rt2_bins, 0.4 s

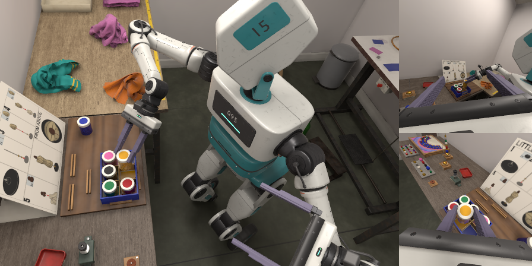R 471 -155 171, 66 24 -71, 35 -94 1, 48. L 353 296 424, 39 -92 -7, -83 -39 40, 128. Base. Camera 646 393 1042, -42 -45 -79, -81 57 10

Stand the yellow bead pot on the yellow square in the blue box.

0 128 131 124 128 128 128 168 128 128 128 128 128 128 0 128 128 128
